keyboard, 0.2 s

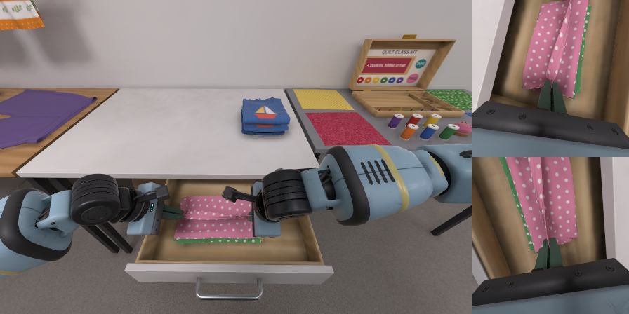R 46 438 250, -17 92 34, 1 -35 94, 2. L -159 450 262, 46 82 33, -1 37 -93, 2. Base. Head 0 42. Camera 1201, 0 67 74, 100 0 0

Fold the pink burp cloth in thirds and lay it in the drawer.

R> f6 s8 i1 x2 L> f4 s7 i1 x2
